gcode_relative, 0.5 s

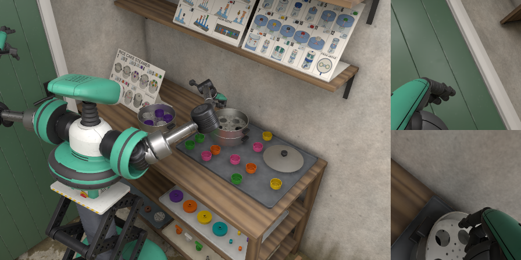R 668 -244 970, -2 0 -100, 98 -20 -1, 70, tips 15 -11 123, 15 105 124, 6 44 74, -10 40 66, -21 39 60. L 149 471 1383, 72 30 -62, -44 -48 -75, 96, tips 15 12 123, 21 -106 124, 4 -106 125, -13 -107 122, -28 -104 102. Base. Camera -699 -896 2052, 68 38 -63, 49 -87 0

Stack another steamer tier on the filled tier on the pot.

T1 G91 G1 X44.7 Y-56.4 Z-23.3 A0.4 B-0.1 C-18.0 S70.4
